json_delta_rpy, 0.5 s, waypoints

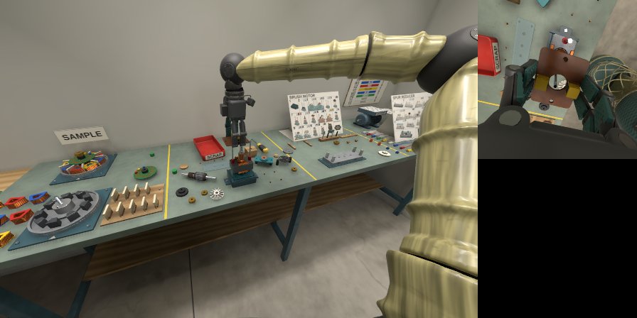R 678 -160 212, 0 0 -100, -100 -6 0, 71. Base. Head -15 33. Camera 136 -24 478, 81 -22 -54, -27 -96 0

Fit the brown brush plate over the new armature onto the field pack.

{"arm": {"position": {"x": 0.7, "y": -13.3, "z": 0.1}, "grip": 0.55}, "head": {"pan": -0.1, "tilt": 0.0}}
